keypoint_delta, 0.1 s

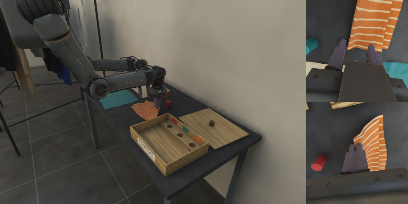R 29 562 970, 0 100 0, -83 0 -55, 2. L -53 576 1133, 9 97 -21, -91 0 -42, 46. Base. Camera 1402, 0 48 88, 100 -1 0

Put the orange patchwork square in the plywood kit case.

R500500500497500498504500503 L506509514503496485505496480 B500500500
